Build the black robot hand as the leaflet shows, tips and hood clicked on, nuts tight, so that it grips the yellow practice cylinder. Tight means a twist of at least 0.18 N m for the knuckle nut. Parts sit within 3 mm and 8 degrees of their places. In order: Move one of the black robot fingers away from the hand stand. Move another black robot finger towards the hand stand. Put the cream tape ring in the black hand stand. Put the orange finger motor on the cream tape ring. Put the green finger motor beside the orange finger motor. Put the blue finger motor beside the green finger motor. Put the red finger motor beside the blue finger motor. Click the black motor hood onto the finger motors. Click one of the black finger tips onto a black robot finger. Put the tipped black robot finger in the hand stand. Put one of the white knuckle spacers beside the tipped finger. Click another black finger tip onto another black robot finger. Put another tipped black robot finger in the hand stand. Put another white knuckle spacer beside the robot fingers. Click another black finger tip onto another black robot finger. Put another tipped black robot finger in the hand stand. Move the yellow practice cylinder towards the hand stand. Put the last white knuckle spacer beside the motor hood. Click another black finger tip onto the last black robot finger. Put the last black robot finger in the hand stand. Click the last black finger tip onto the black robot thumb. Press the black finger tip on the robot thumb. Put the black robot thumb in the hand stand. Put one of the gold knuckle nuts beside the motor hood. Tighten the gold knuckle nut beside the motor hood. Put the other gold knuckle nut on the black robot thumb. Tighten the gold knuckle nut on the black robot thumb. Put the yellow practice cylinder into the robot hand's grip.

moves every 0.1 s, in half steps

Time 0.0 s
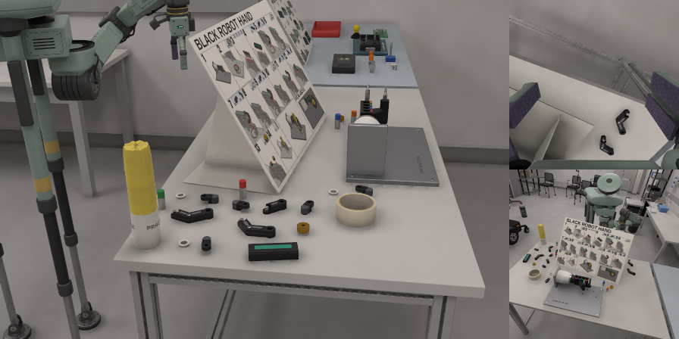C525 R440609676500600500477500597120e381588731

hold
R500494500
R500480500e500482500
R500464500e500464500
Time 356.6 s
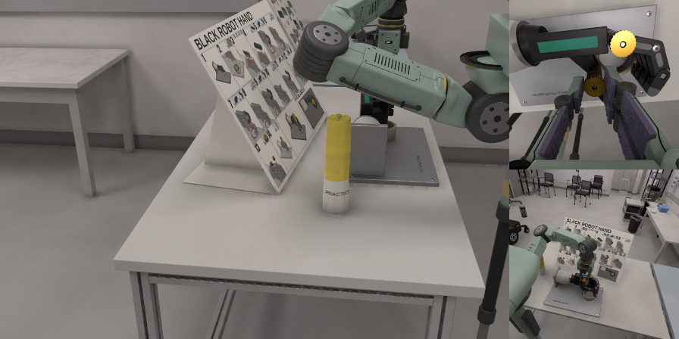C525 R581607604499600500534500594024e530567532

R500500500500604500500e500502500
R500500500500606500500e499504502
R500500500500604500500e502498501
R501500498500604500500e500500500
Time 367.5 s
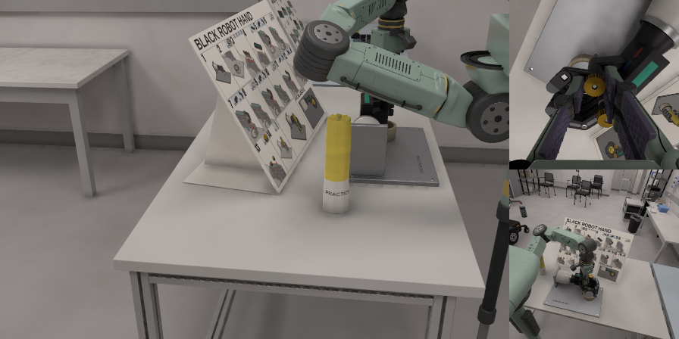C525 R581608604500600501411500455024e530567532

hold
R498500499500520500500
R498500499500540500500
R498500499499546502500e496512507
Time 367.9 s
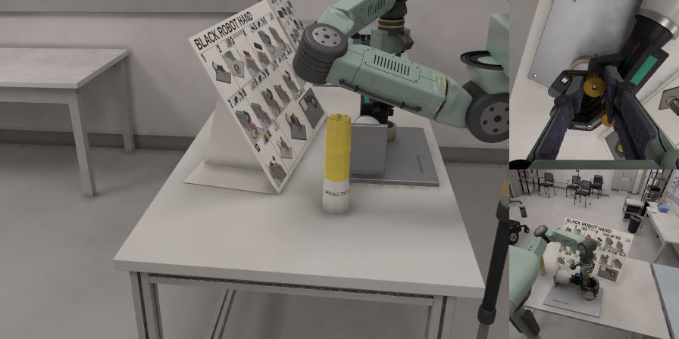C525 R581608604500600501405500469024e530569533

R498500499499542502500e505486496
R498500499500526500500
R498500499500510500500
hold
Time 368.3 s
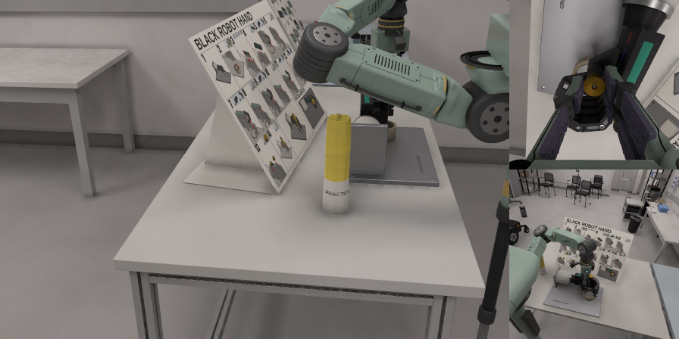C525 R581608604500600501401500489024e530568532

hold
R498500499500518500500
R498500499499536502500e496512507
R498500499499544502500
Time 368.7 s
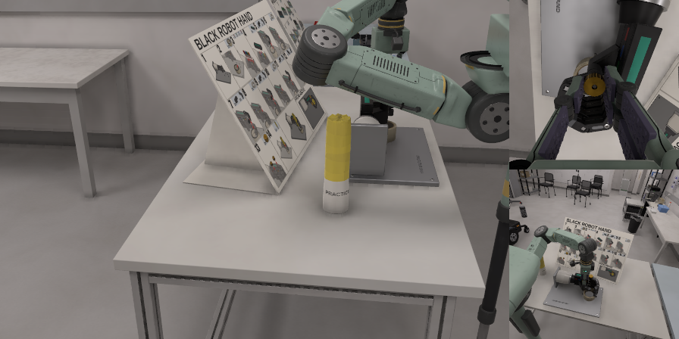C525 R581608604500600501400500498024e530570533

R498500499499544502500
R498500499500544500500
R497500501500544500500e496516507
R497500501500544500500e502492497
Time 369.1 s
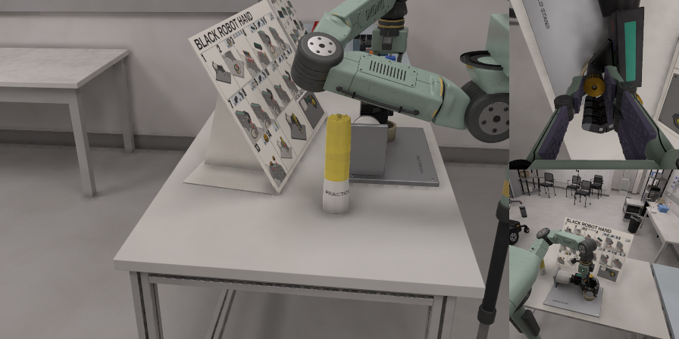C525 R581608604500600500406500534024e529574535

R500500500500542500500e504486493
R500500500500526500500
R498500499
hold
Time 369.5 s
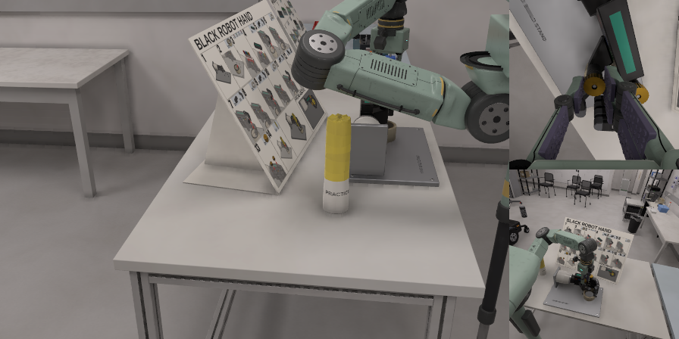C525 R581608604500600500415500552024e529572534

hold
R498500499499500502515
R498500499499500502508
hold
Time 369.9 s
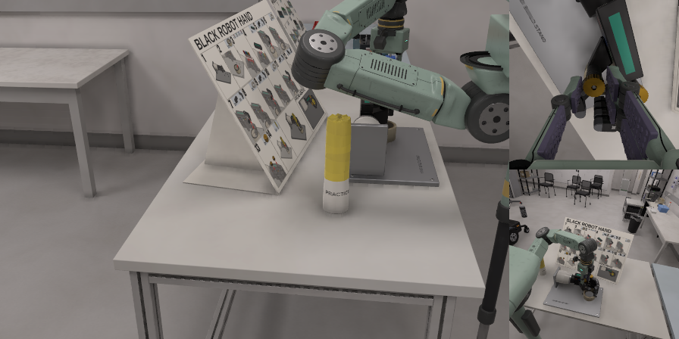C525 R581608604500600500415500552032e529572534

hold
hold
hold
R500500500502454501500
R500500500502408501500
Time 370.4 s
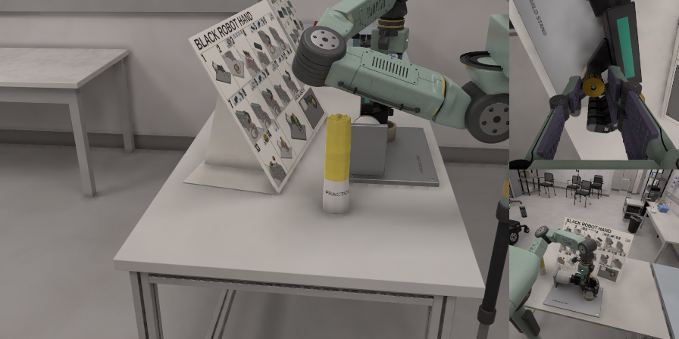C525 R581608604499600500405499531032e530570533

R500500500501390498500
R502500501501390498500
R500500500501390498500e513466485
R500498500501392498500e503492495
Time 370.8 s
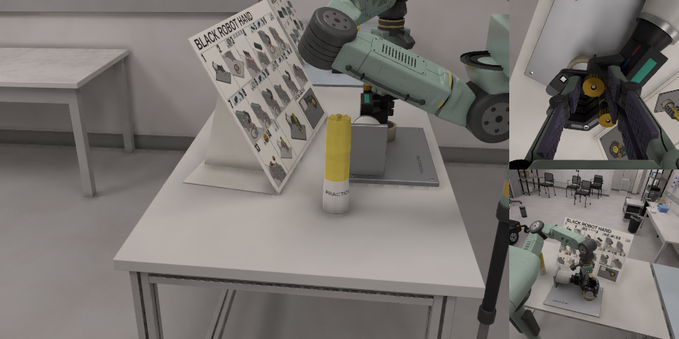C525 R581608604500600500412500452032e533560529

R500500500501392498500e502494497
R500500500500388500500e501498498
R500500500500390500500e498506503
R500500500500388500500e499504502
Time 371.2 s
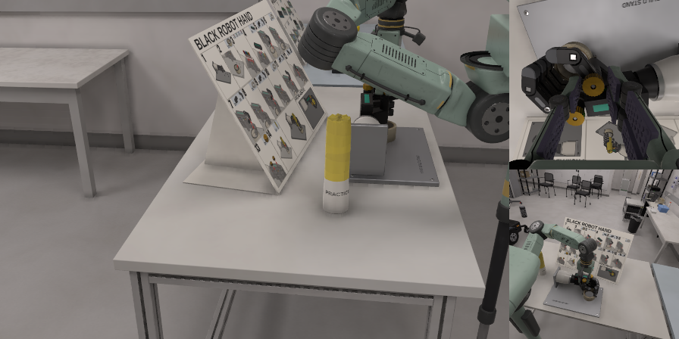C525 R581608604500600500467500405032e533560528

R500500500500392500500e500500500
R500500500500398500468e501496498
R500500500500438500500
R500500500500476500500e500500500
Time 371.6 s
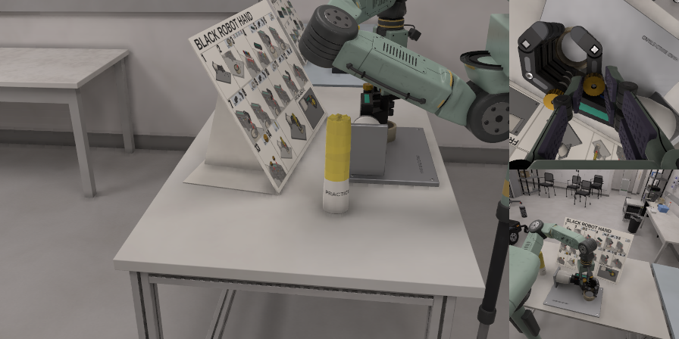C525 R581608604500600500535500406025e533559528

hold
R501500498500500500500
hold
R501500498500504500500
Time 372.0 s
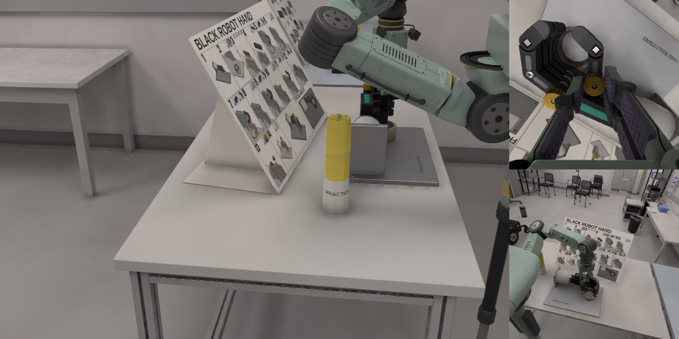C525 R581608604500600500536500407024e533560528

R501500498500520500500
R501500498500536500500
R501500498500546500500
R499500497500548500500
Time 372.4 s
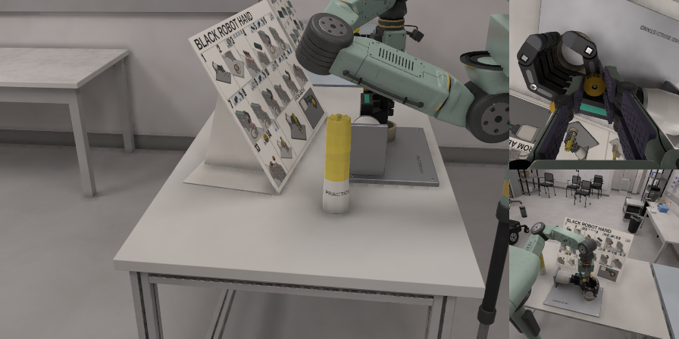C525 R581608604500600501511501401024e532563530

R499500497498548499500
R498500499497548501500
R498500499499546502500
R498500499500546500500
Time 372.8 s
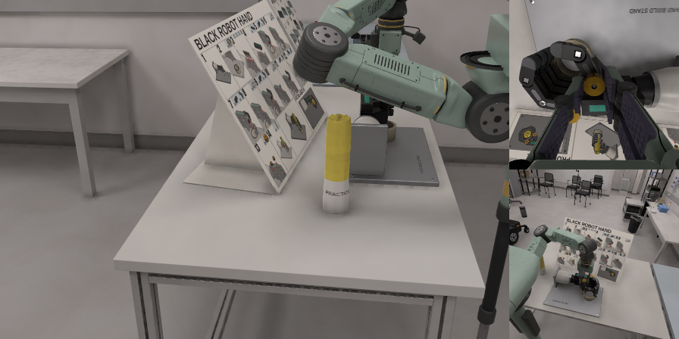C525 R581608604500600500482500402025e530568532

R500500500500548500500e499498497
R499500497499546502500e503486495
R499500497499546502500
R499500497500546500500e497514505
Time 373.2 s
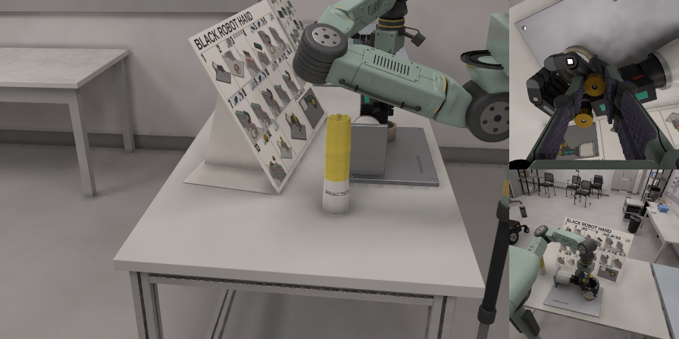C525 R581608604500600501446500416024e530569533

R498500499500546500500e502494497
R498500499499544502500e505486496
R498500499499528502500
hold
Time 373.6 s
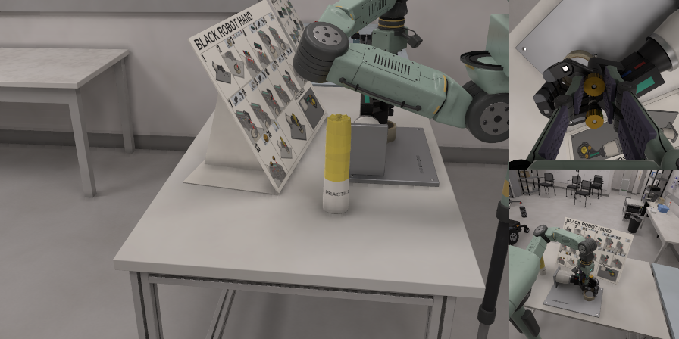C525 R581608604499600501428500431024e530568532

hold
R498500499500506500500
R498500499500510500500
R498500499500508500500
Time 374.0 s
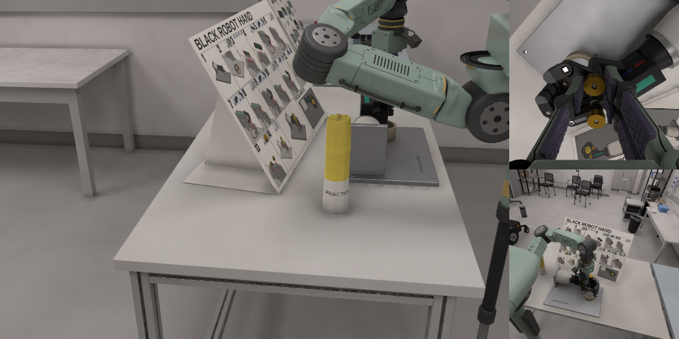C525 R581608604500600501424500434024e530569533

hold
hold
R498500499500508500500
R498500499500512500500
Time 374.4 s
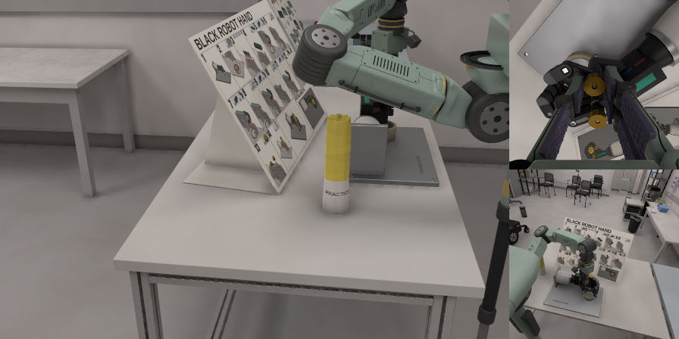C525 R581608604500600501423500436024e530569533

hold
R498500499499504502500
hold
hold
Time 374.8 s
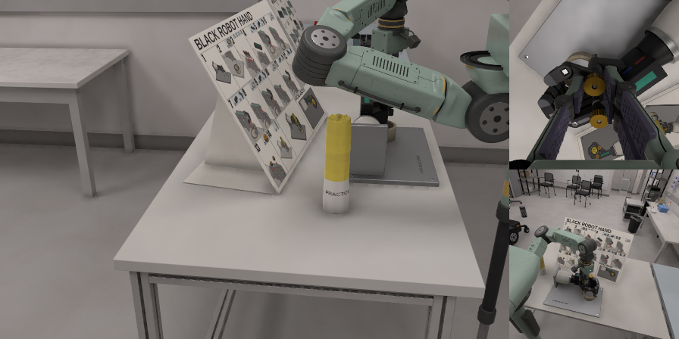C525 R581608604500600501421500439024e530570533

R498500499500506500500
R498500499500512500500
hold
hold
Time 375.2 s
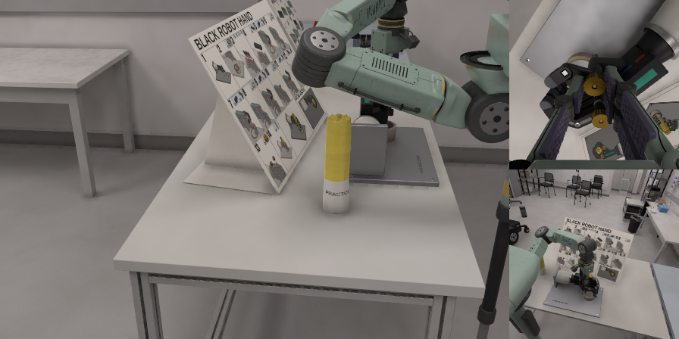C525 R581608604500600501418501443024e529571533

R498500499499502502515
R498500499499502502508
hold
hold
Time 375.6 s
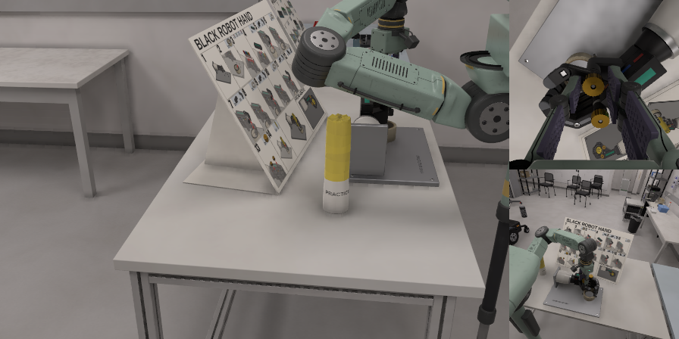C525 R581608604499600500417500444032e529570534

hold
hold
R500490500
R500478500500498500500
R497464494501496498500
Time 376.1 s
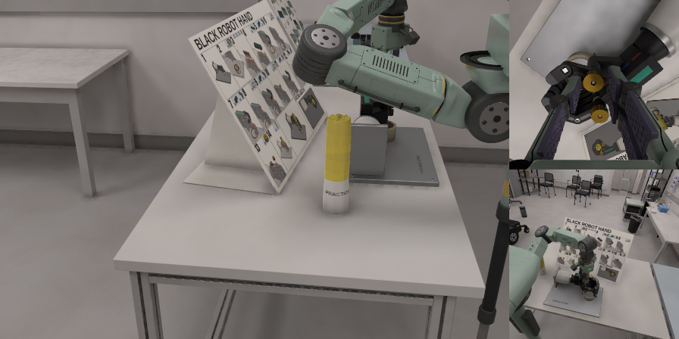C525 R581604604499600501418500443032e530569534

R493452484501492498540
R482444464505480496540
R471446442507466492540
R457454415509452489540
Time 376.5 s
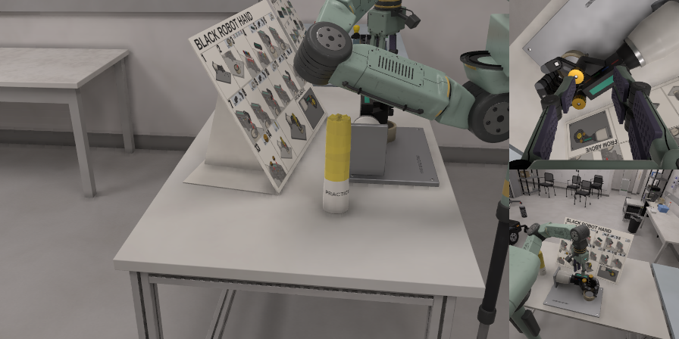C525 R576593594503600505430506429050e530566523

R447462400508444486540
R443466391507438483500
R442468388507436481500e536530345
R443470391505438480500e563512340
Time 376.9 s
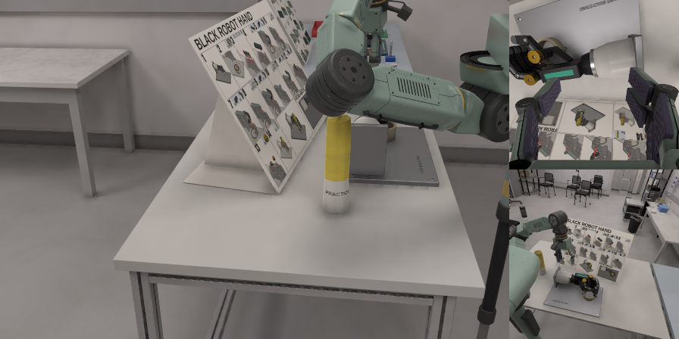C525 R564585571511598515470518406085e535572491

R443470391503438479500e601478334
R445468392502440476500e625464348
R442468388501438475500e617482378
R445480392501438475500e608490410
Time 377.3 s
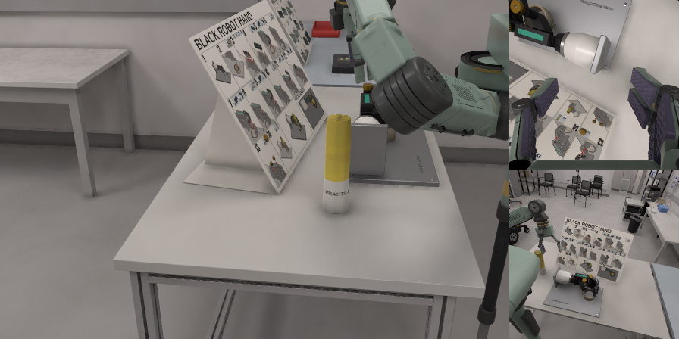C525 R552579547520595525519522404086e558568460

R444496396500440472500e600496426
R446518397498442471500e582514441
R449538401496444470500e573514454
R454550411496448470500e571500465
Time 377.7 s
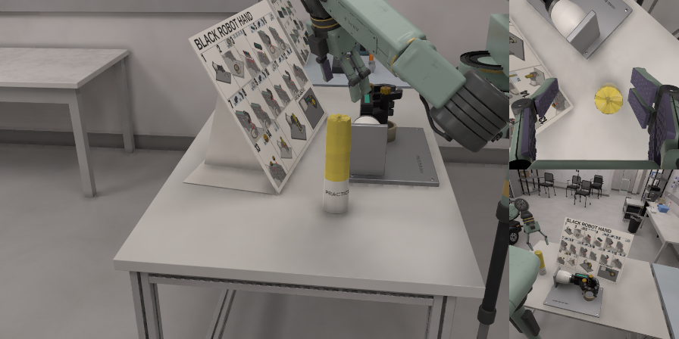C525 R540584525527589535562512422086e577570446

R461550424494456474500e553500475
R471540446495468481500
R481526468495480488500
R491514483
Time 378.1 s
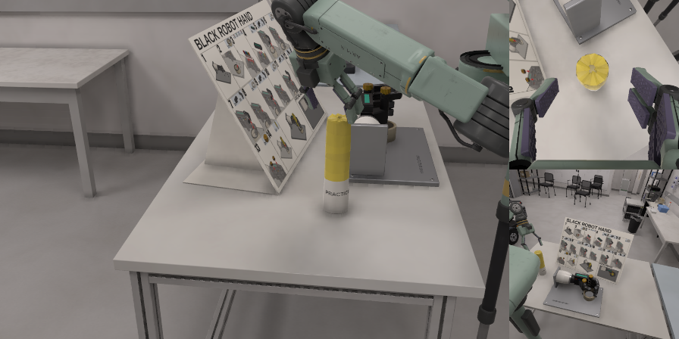C525 R535591514531586540578500437086e585571442

R499504495498498499500
R500500500
hold
hold
R501506503
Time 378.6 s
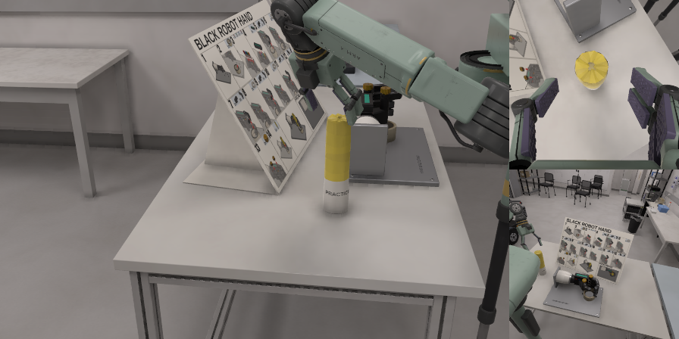C525 R535591514531586539578500437086e585571442

R502514508
R505526515
R510534519499500502500
R511540520e506514494
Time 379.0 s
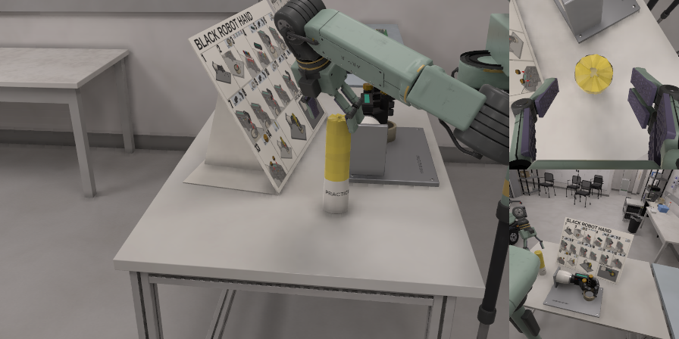C525 R536596517531587539578500437086e585574441

R513542521e505512496
R512542519e506514494
R512536516
R510526510
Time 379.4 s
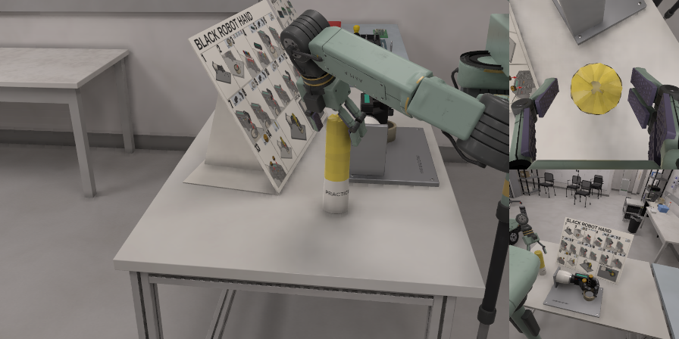C525 R539606521531587539578500437086e586576440

R508518507
R502508504
hold
R500500500500500500460
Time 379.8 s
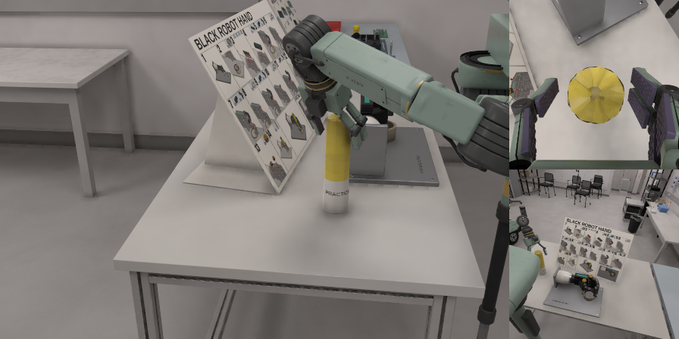C525 R540608522531587539578501437086e586578440

R500500500500500500460
R500500500500500500460
R500500500500500500460
R500500500500500500460
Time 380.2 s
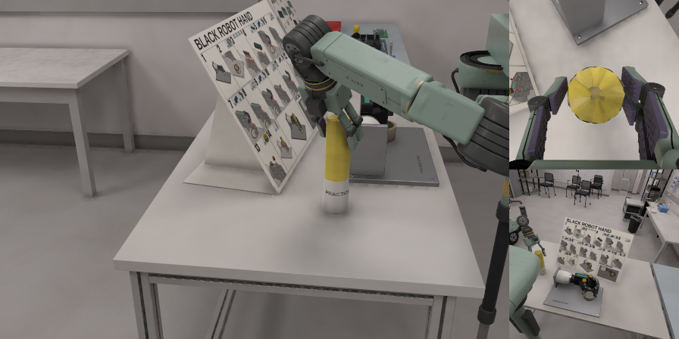C525 R540608522531587539578501437060e586578440

R500500500500500500460
R500500500500500500460
R500500500500500500490
R500500500500500500490
